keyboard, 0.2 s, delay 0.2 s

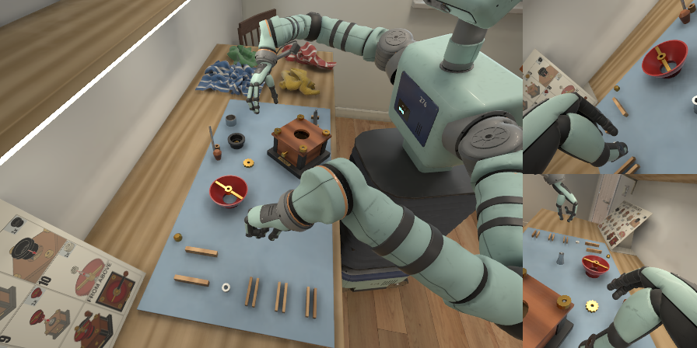R 15 432 646, 25 90 -35, -71 -7 -70, 70, tips 13 -1 105, 20 84 106, 5 78 105. L 8 452 234, 2 100 -1, 99 -3 -15, 5, tips 13 -26 104, 13 -52 105, 5 -37 63. Camera 594, 0 76 66, 100 0 0

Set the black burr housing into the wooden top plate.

R> a27 f20 s3 i5 q3 j5 x14 thumb 0 4 1 index 0 -1 1 middle 0 -2 0
